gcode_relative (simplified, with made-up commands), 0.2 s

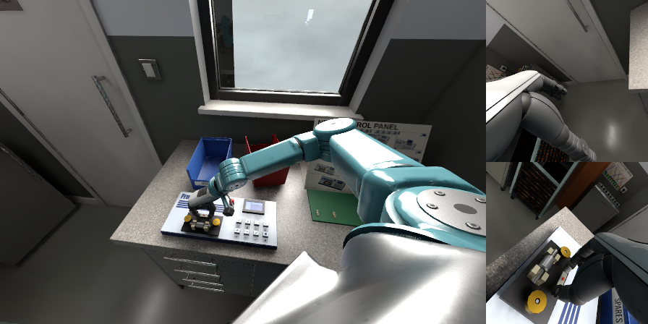R 430 -126 55, 0 2 -100, 68 73 1, 14, tips 15 27 124, 15 67 126, 6 45 63. L 419 320 352, 0 0 -100, -100 0 0, 96, tips 15 12 123, 21 -106 124, 4 -106 125. Base. Head -37 41. Camera 104 -50 566, 60 -45 -66, -60 -80 0

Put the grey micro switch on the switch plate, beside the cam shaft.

T1 G91 G1 X-0.1 Y0.2 Z1.4 A0.0 B0.0 C0.0 S16.1
T1 M100 (thumb) 0.1 -1.3 0.0
T1 M100 (index) -0.2 2.3 0.3
